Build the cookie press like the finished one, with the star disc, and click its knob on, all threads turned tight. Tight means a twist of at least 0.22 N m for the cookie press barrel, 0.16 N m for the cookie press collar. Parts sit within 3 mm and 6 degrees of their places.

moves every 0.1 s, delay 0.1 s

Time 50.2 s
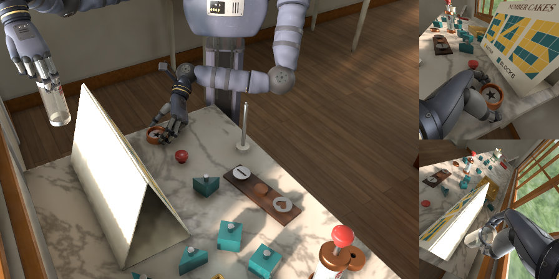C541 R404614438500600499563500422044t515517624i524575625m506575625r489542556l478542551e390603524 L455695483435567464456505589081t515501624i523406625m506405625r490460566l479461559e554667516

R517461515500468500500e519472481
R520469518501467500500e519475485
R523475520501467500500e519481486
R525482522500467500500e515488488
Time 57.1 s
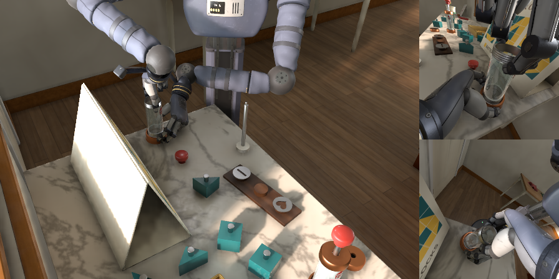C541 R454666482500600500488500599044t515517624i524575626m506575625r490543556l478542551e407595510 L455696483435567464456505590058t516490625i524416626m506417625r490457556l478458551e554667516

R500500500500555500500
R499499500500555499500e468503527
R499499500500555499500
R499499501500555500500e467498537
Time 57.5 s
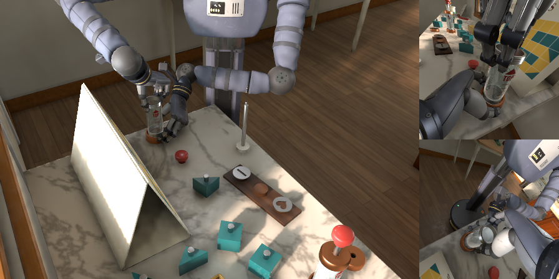C541 R454666482500600500564500577044t515516624i524575625m506575625r490543556l478542551e393596522 L455695483435567464456505590058t516490625i524416626m506417625r490457556l478458551e554667516

R500500501499554500500
R500500501499554500500e473495540
R500499501499551500500
R500500500499548500500
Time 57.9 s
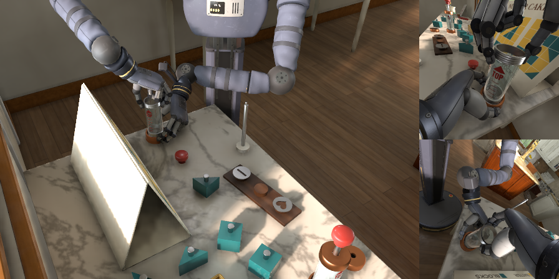C541 R453667482499600500600501507044t515516624i524575625m506575625r490543556l478542551e382594538 L455696483435567464456505590058t516490625i524416626m507417625r490457556l478458551e554667516

R500500500500542500500e490487524
R500499501500535499500
R500500501500531500500e496491512
R501500501500530500500e496501509
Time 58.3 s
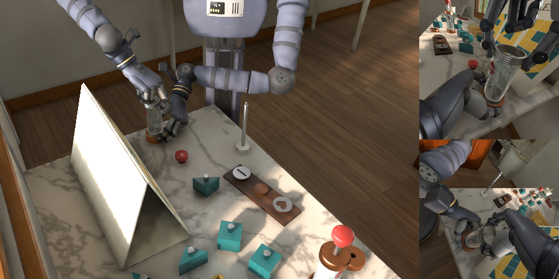C541 R453667482500600500587500451044t515516624i524575625m506575625r490543556l478542551e379590546 L455695483435567464456505590058t516490625i524416626m507417625r490457556l478458551e554667516

R501500501500530500500e495509507
R500500501500530500500e496517505
R499500500500531500500e496520502
R500500500500534500500e500523495
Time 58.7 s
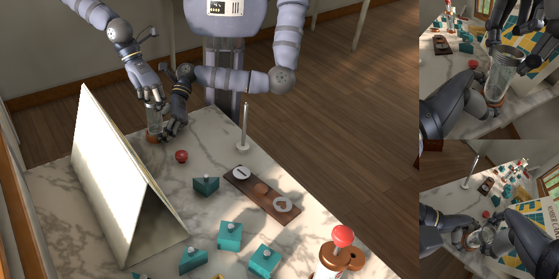C541 R453667483500600500558500418044t514517624i524575625m506575625r490543556l478542551e377596548 L455695483435567464456505590058t515490625i524416626m507417625r490457556l478458551e554667516

R500500499500541500500t503518497m500491498
R500500499500547500500
R501499500499551500500
R501499500500554501500
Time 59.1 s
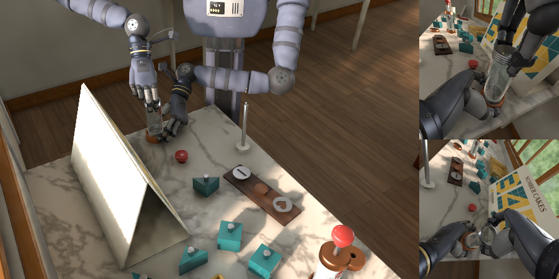C541 R453667483501600500500500400044t515516624i524575625m506575625r490543556l478542551e382600537 L455695483435567464456505590058t515490625i524416626m507417625r490457556l478458551e554667516

R501500499500555501500
R501500499500555501500e541504450
R501500500501556501500e544492455
R502500501501556500500e543475463
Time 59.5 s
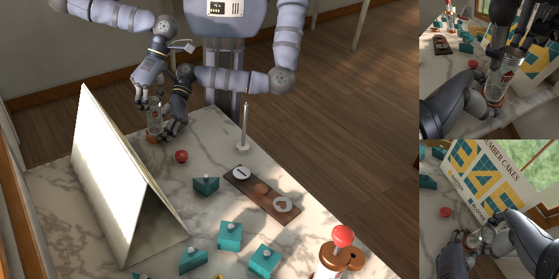C541 R453667483501600499428500431044t515516624i524575625m506575625r490543556l478542551e397600517 L455696483435567464456505590058t516490625i524416626m507417625r490457556l478458551e554667516

R501500501501555501500e543463471
R501499500501552501500e538470479
R501499500501534501500
hold
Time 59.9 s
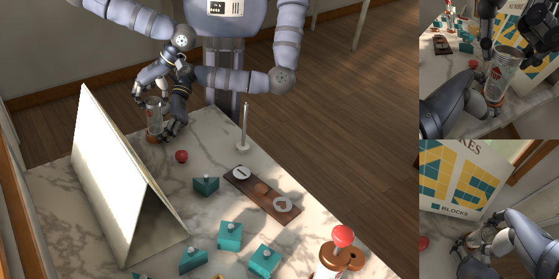C541 R454667483500600499400500500044t515516624i524575625m506575625r490543556l478542551e411590508 L455695483435567464456505590058t516490625i524416626m506417625r490457556l478458551e554667516

hold
hold
Rt503514498i499493499m500493498
R501499499500499500500t501505500i500498500m500498500
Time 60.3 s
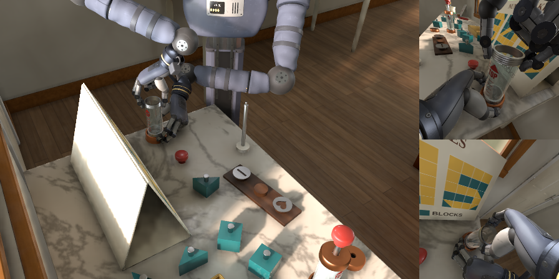C541 R453667483500600500400500504044t515516624i524575625m506575625r490543556l478542551e411590508 L455696483435567464456505590058t516490625i524416626m506417625r490457556l478458551e554667516

R501500500500497500500t500499500i500501500m500501500e502495500
R500500500500492500500t500498500i500502500m500502500
R500500500500475500500t500497500i500503500m500503500
R500500500500457500500t499496500i500504500m500504500
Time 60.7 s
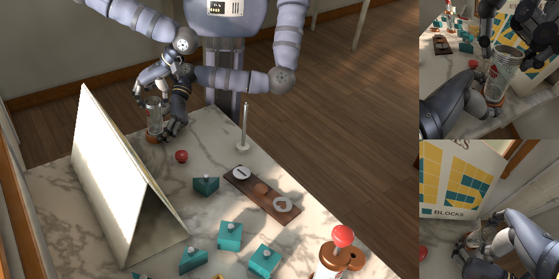C541 R454667482500600500400500494048t516515624i524577626m506577625r490543556l478542551e410588509 L455696483435567464456505589058t516490625i524416626m506417625r490457556l478458551e554667516

R500499501500448500500t499495500i500506500m500508500r500498503l501498503e476490520
R499499501500447500500m500505500r500499503l500499503
R500499500500447500500t500498500r500498507l501498506e464495533
R500500500500447500500r500500504l500499503e457509541
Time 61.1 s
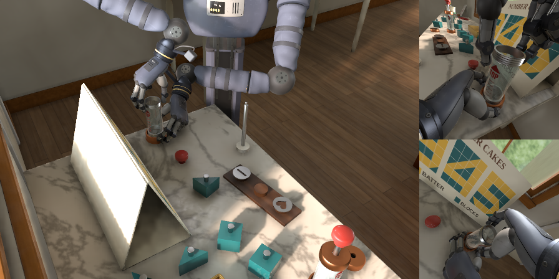C541 R454667483500600500432500427059t515510624i524583626m506584626r490542559l478541553e398585520 L455696483435567464456505590058t516490625i524416626m506417625r490457556l478458551e554667516

R500500501500447500500r500499503l500500502e451524550
R499500501500447500500r500500502l501499503
R499500500500450500500r500500502
R499500499500454499500r500500502
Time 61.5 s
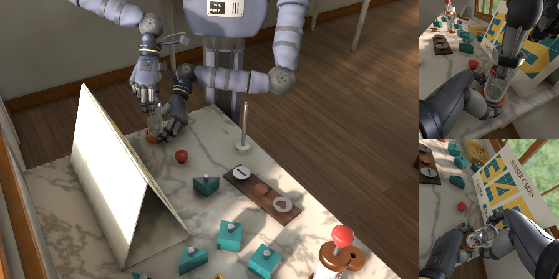C541 R454667483499600500503500400060t515509624i524583626m506584626r490541563l478539557e382592540 L455696483435567464456505589058t516490625i524416626m506417625r490457556l478458551e554667516

R500500499500460499500r500500502l500500501
R500499499500466499500l500500501e495494514
R499500499500470499500r500499501
R499499499500471500500
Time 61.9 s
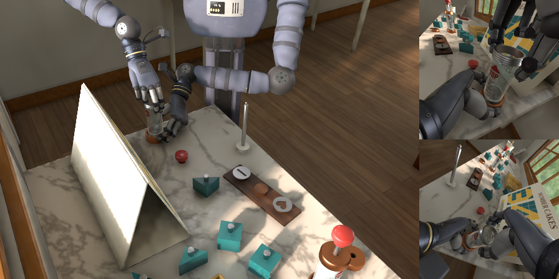C541 R454667483500600500557500418060t515509624i524583626m506584626r490541565l479539559e378591547 L455696483435567464456505589058t516490625i524416626m506417625r490457556l478458551e554667516

R500500500500471500500e499507500
R500500499500471500500e497518499
R499500500500470500500e499522495
R500499500500467500500e501521491
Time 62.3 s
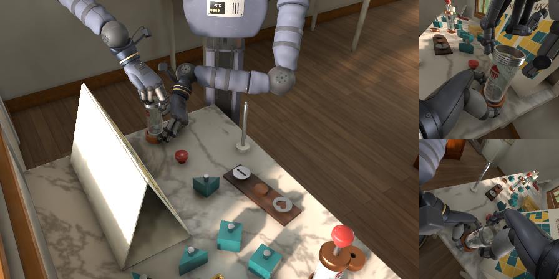C541 R453667482499600500585500448060t515509624i524583626m506584626r490540566l479539560e378596546 L455696483435567464456505589058t516490625i524416626m506417625r490457556l478458551e554667516

R501500501500460500500e506523482
R501500501500453500500
R501500500500449500500
R501500499500447500500
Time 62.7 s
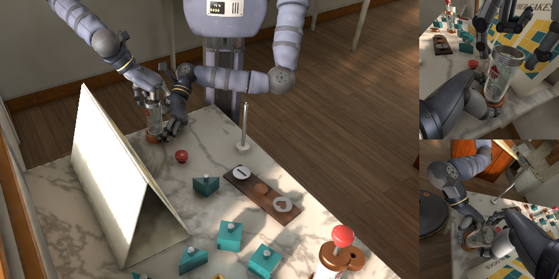C541 R453667483500600500600500507060t515509624i524583626m506584626r490540566l479539560e383603536 L455696483435567464456505589058t516490625i524416626m506417625r490457556l478458551e554667516

R501500500500446500500e527502461
R500500500500446500500
R500499500500446501500e532496464
R500500500500446501500e533492467
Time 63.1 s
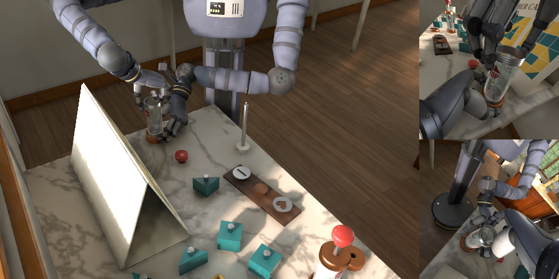C541 R454667483501600500565500576060t515509624i524583626m506584626r490540566l479539560e395604520 L455696483435567464456505589058t516490625i524416626m506417625r490457556l478458551e554667516

R500500500500446501500
R500500500499446501500e529492477
R500500500499446501500
R499499500499446502500e524482485
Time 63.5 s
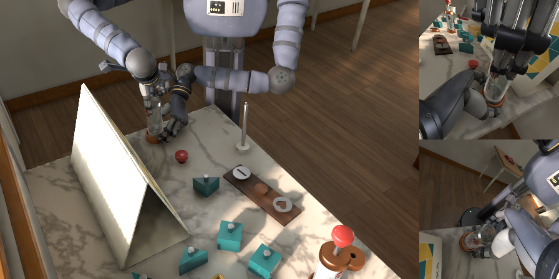C541 R454667483501600500491500600060t515509624i524583626m506584626r490540566l479539560e406601510 L455696483435567464456505589058t516490625i524416626m506417625r490457556l478458551e554668516

R500499500500447501500e521475489
R500499500500452501500e517474493
R500500500500471501500
R500500500500490500500
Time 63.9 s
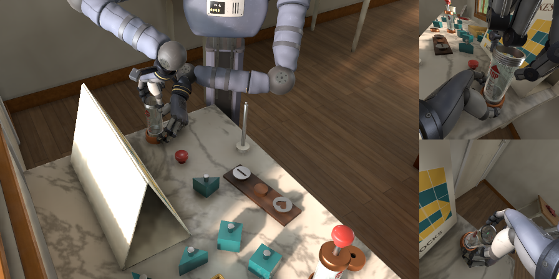C541 R454666483500600500427500569060t515509624i524583626m506584626r490540566l479539560e413592506 L455696483435567464456505589058t516490625i524416626m506417625r490457556l478458551e554667516

hold
hold
Rt500505500i500495500m500495500
hold
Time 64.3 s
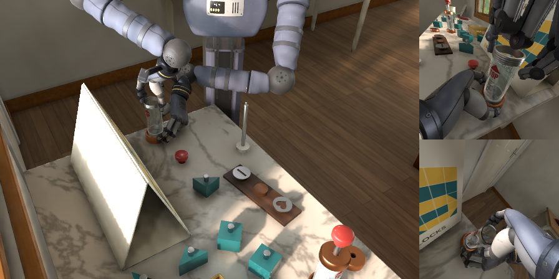C541 R453667482500600500425500566059t515509624i524583626m506584626r490540566l479539560e413592506 L455696483435567464456505590058t516490625i524416626m506417625r490457556l478458551e554667516

Rt500505500i500495500m500495500
Rt500504500i500495500m500495500
Rt500504500i500495500m500495500
Rt500504500i500494500m500494500
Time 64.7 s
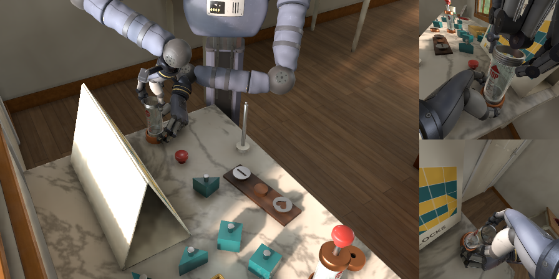C541 R453667483500600500425500566047t515515624i524577626m506577626r490540566l479539560e413592506 L455696483435567464456505589058t516490625i524416626m506417625r490457556l478458551e554667516

Ri499498499m500498499
Rt501510498i499496499m500496498r500501498l500501498 Lt500470494m500515497l500500499
Rt501517497i499493498m500493497r500500497l501500497
Rt501518497i499492499m500492498l501501497
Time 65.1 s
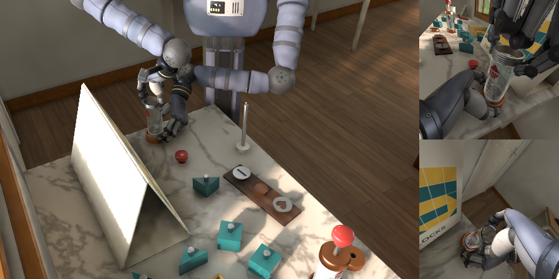C541 R454667483500600500425500566045t515517624i524576625m506576625r490541564l478539558e413592506 L455696483435567464456505590058t515490624i524416626m506417625r490457556l478458551e554667516

R500499500500505500500i499490499m500491498r500500497l501501497
R500499500500524500500t501517497r500500497e496503502
R500500500500543500500m500490498l500500498
R500500500500552500500r500500497l500500498e486505508
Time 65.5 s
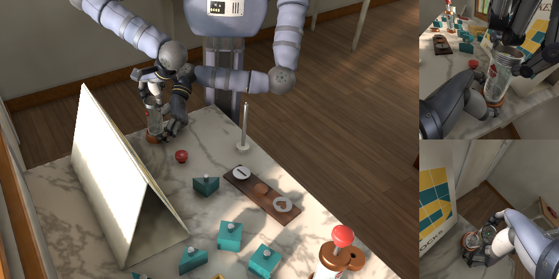C541 R454667483500600500451500587044t514517624i524575626m506576625r490540561l479540555e411594507 L455696483435567464456505590058t515490624i524416626m507417625r490457556l478458551e554667516

R500500500500554500500
R500500500499554500500r500501497l500501498e476505516
R500500501499554500500 Lt502470495
R500500501500554499500e469501526
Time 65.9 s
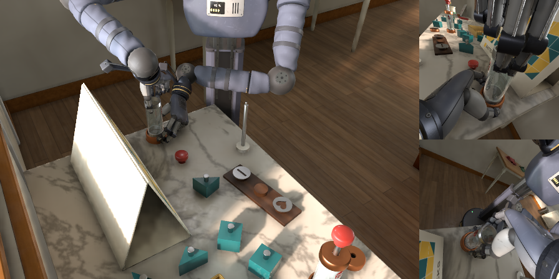C541 R454667483499600499529501596044t515517624i524575626m506576625r490541558l478541553e402596514 L455696483435567464456505590058t515490624i524416626m507417625r490457556l478458551e554667516

R500500500500554499500r500501498l500501498
R500500500500554500500
R500500500499554500500e468498538
R500500500499554500500r499502499
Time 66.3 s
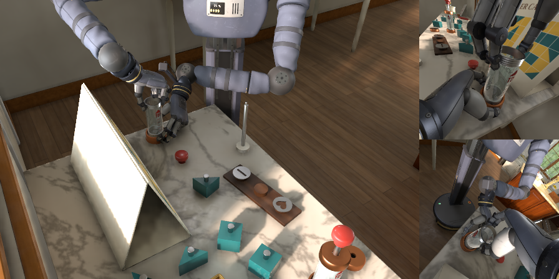C541 R454667482499600500589501546044t515517624i524575626m506576625r490542556l478542551e389596528 L455696483435567464456505590058t515490624i524416626m507417625r490457556l478458551e554667516

R500500500500553500500
R500500500500549499500e481493534
R500500500499545500500
R500500500499540500500
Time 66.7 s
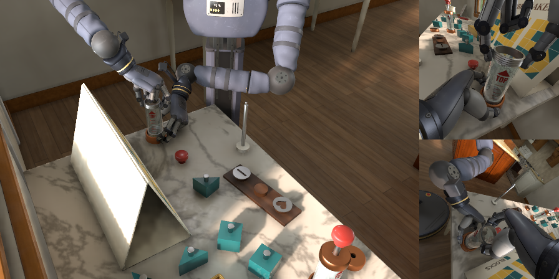C541 R453667482499600500597501475044t515517624i524575626m506576625r489543556l478542551e380593542 L455696483435567464456505590058t515490624i524416626m507417625r490457556l478458551e554667516

R500500500500534500500
R500500500500531500500e497494510
R501500500500530500500e496504508
R500500501500531500500e496514506 Lt503470495m499515497
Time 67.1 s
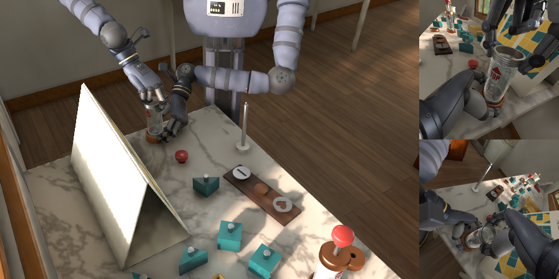C541 R454667483500600500574500433044t515517624i524575626m506576625r489543556l478542551e378592547 L455696483435567464456505590058t515490624i524416626m507417625r490457556l478458551e554667516

R500501500500533500500e495518503
R500501500500534500500e500521496
R500500500500537500500t503518497
R500500499500542500500
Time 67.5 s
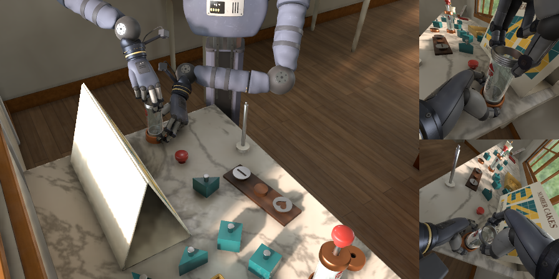C541 R454667483500600500533500406044t514517624i524575626m506576625r489543556l478542551e378599546 L455696483435567464456505590058t516490624i524416626m506417625r490457556l478458551e554667516

R500500499500547501500
R500500499500551501500
R501500500500553500500e533501449
R501500500500554500500
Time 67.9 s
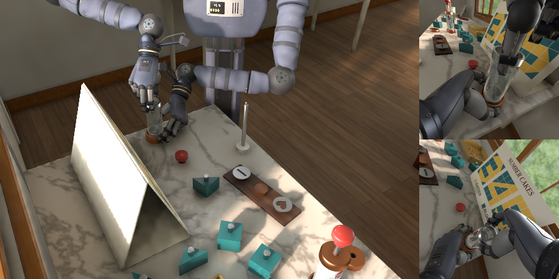C541 R453667483501600499462500407044t515517624i524575626m506576625r489543556l478542551e387600529 L455695483435567464456505590058t516490624i524416626m506417625r490457556l478458551e554667516

R500500500501555501500e540503454
R501501500502555501500e542488459
R501500500501554501500e543471466
R501500500501554501500e541467474
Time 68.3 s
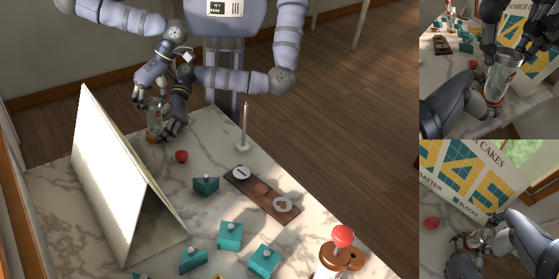C541 R453667482501600499407500462044t515517624i524575626m506576625r489543556l478542551e403596512 L455696483435567464456505590058t516490624i524416626m506417625r490457556l478458551e554667516

R501500501501547501500e532474483
R501499500501527500500
R500500500
hold
